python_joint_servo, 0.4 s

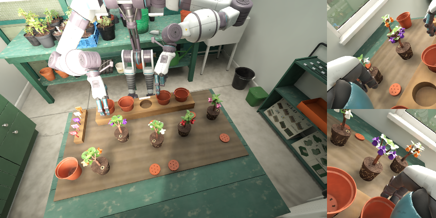R joints 41 37 -44 124 26 -87 42, 582 -86 103, 2 0 -100, 97 23 1, 100, tips 21 -2 153, 30 118 154, 5 118 154. L joints 80 73 -81 138 50 -65 54, 505 231 195, 0 3 -100, -96 28 1, 84, tips 21 13 152, 22 -128 153, 8 -55 93. Torso joints 559. Base. Camera 1141 252 733, -64 -2 -76, -1 100 -1
right.servo_j([0.709, 0.642, -0.767, 2.169, 0.452, -1.511, 0.734])
right.gripper.move(0.100)
right.move_thumb(0.021, -0.002, 0.153)
right.move_index(0.030, 0.118, 0.154)
right.move_middle(0.005, 0.118, 0.154)
left.servo_j([1.394, 1.282, -1.408, 2.405, 0.865, -1.141, 0.950])
left.gripper.move(0.084)
left.move_thumb(0.021, 0.013, 0.152)
left.move_index(0.022, -0.128, 0.153)
left.move_middle(0.008, -0.055, 0.093)
torso.move(0.559)
base.move(0.000, 0.000, 0.000)

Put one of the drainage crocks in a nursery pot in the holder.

right.servo_j([0.743, 0.635, -0.750, 2.165, 0.486, -1.540, 0.723])
right.gripper.move(0.109)
right.move_thumb(0.021, -0.007, 0.153)
right.move_index(0.030, 0.123, 0.154)
right.move_middle(0.005, 0.124, 0.154)
left.servo_j([1.403, 1.232, -1.391, 2.350, 0.869, -1.181, 0.979])
left.gripper.move(0.070)
left.move_thumb(0.021, 0.001, 0.153)
left.move_index(0.021, -0.120, 0.154)
left.move_middle(0.008, -0.054, 0.094)
